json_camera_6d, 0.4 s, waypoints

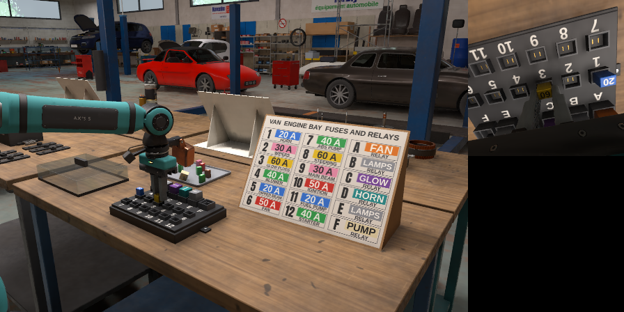R -215 114 1106, 1 96 28, -78 -17 60, 19. Base. Camera 483, -1 -96 -28
{"arm": {"position": [-0.215, 0.114, 1.106], "rotation": [-0.624, 0.227, -0.747, -0.781, -0.172, 0.600], "gripper": 0.019}, "base": [0.000, 0.000, 0.000]}

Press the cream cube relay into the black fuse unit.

{"arm": {"position": [-0.216, 0.114, 1.106], "rotation": [-0.625, 0.227, -0.747, -0.781, -0.172, 0.600], "gripper": 0.034}, "base": [0.000, 0.000, 0.000]}
